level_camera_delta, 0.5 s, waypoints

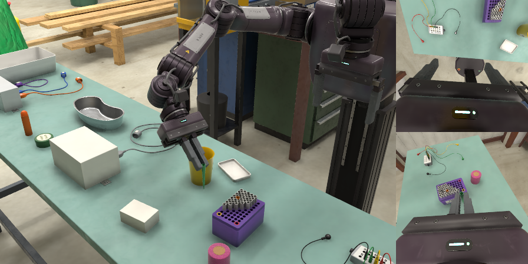R 2 530 797, 45 61 -65, -82 0 -57, 8. L 304 378 775, 0 100 0, -70 0 71, 110. Camera 687, 0 49 87, 100 1 0

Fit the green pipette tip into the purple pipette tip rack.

R534512448500500500498 L501500499500500500500
